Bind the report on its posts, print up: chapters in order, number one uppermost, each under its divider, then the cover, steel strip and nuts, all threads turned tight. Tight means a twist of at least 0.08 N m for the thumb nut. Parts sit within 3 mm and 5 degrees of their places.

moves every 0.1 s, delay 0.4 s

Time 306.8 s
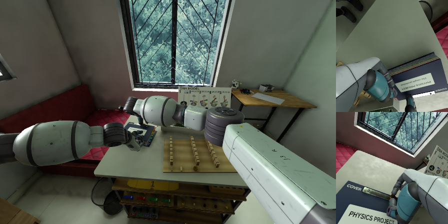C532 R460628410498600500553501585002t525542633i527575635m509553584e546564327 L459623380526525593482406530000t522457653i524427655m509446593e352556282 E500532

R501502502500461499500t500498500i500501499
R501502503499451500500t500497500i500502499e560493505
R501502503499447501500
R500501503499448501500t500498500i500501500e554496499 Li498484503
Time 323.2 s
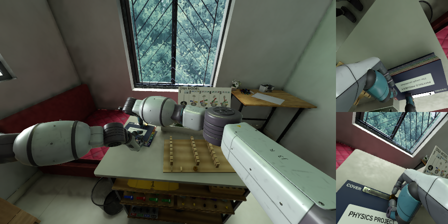C532 R460629410501600500537500593007t524538633i526578636m509554585e548563327 L459623380526525593482406530000t522457653i524427655m509446593e352556282 E500532

R500501503500461502500t500502501i500498500m500500507e519496498 Li498485502
R499500503500468502500i500499500
R500500503500478502500t501505499i501495498m500500501e506499499
R500501501500494501500t500501500i500498500m500501501
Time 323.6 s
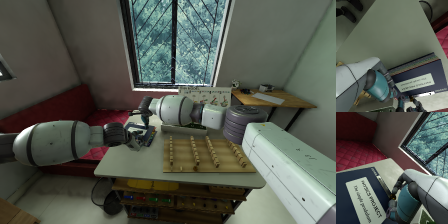C532 R460629410501600500466501594009t524537633i526578636m509554587e566561327 L459623380526525593482406530000t522457653i524428655m509446593e352556282 E500532

R500501501499511500500t500502499i500497499
R500501500499524500500t501510495i502490495m500500498e497510499 Li498484503
R500501500500533500500t502517491i503483490m500499496 Li498483503
R500502500501540500500 Li498484502
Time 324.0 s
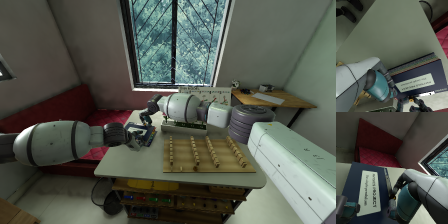C532 R460629411500600501432500574005t524540633i527576635m509554592e571560326 L459623380526525593482406530000t522457653i524428655m509446593e352556282 E500532

R500501499501544500500t502515493i503484492m500500496
R500501499500548499500t502514494i503485493m500500496e462502502
R499501499500550499500t501513495m500500496
R499501499501552499500t501512495i503487494m500500496e444502499
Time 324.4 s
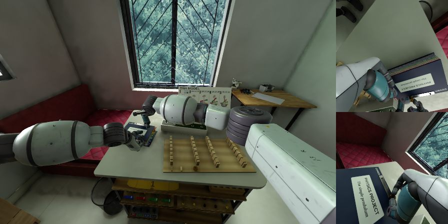C532 R460629410500600499466500594002t524542632i527575635m509554590e570562326 L459623380526525593482406530000t522457653i524427655m509446593e352556282 E500532

R499502499500551498500t501510496i502489495m500500496e437496497
R498502499500542498500t500508496i501491495m500500496
R498502500500531498500t500506497i500493496 Li498483503
R500502500500517499500t501505498i501494497m500501498
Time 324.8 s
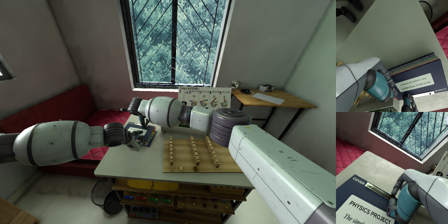C532 R461629410498600500537501593002t525542632i527575635m509554585e555564327 L459623380526525594482406530000t522457653i524428655m509446593e352556282 E500532

R500501500500506499500
Rm500502498
Rt500505498m500501499
Rt500504499i501495498
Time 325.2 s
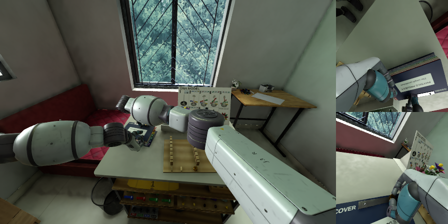C532 R460629409499600500582501558003t524541632i527575635m509554580e531564325 L460623380526525593481406530000t522457653i524427655m509446593e352556282 E500532

Rt500501499i500498499
Rt500499500i500501500m500499501 Li498485502
R501502501500491500500e513496504
R501502501500479500500t500499500i500501500
R502501503499465500500
R501501504499454500500t500497500i500502500e556495506
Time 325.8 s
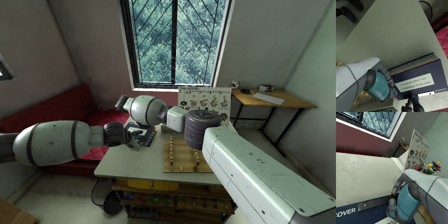C532 R460629409500600500582500557004t525541633i527575635m509556579e530564325 L459623380526525593482406530000t522457653i524426655m509446593e352556282 E500532

R501501503499449501500e560492504
R501502502499448501500
R500501503499450502500m500500504e548499498
R500501503499453502500i499501499m500500507
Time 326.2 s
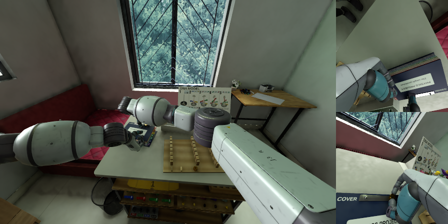C532 R461629410501600500562499579006t525539633i527577636m509555579e541563327 L460623380526525593481406530000t522457653i524427655m509446593e352556282 E500532

R500500503499458502500i499501500m500500507
R499501503499462502500t499501501i499498500m500500510e519498497
R499501504500469502500t499505501i500499500m500500507e509494500
R499500503500478502500e504499500
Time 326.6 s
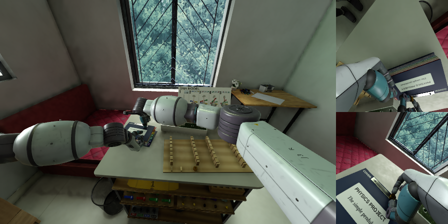C532 R460629410502600500490500600009t525537633i527579636m509555581e563561327 L459623380526525593482406530000t522457653i524427655m509446593e352556282 E500532

R500501502499493501500t500500499i500498499
R500502501499509501500t501505497i501492497m500500498
R500501501500523500500t502513493i503485493m500499496e498508499
R500501500500533500500t503520490i504480489
